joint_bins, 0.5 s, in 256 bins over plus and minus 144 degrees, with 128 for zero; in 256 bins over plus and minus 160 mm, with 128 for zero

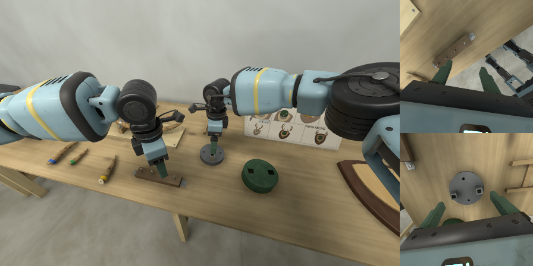R joints 125 8 -118 66 -66 73 -34, 583 -55 958, -1 0 -100, 100 -9 -1, 106. L joints 118 35 -90 114 96 -90 15, 429 118 1014, 1 -2 -100, -90 -44 0, 64. Torso joints 446. Base. Head 0 42. Camera 174 0 1366, 74 0 -67, 0 -100 0

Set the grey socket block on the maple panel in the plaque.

127 128 128 128 128 127 128 245 128 128 128 128 128 128 128 148 128 128 128 128 128 128
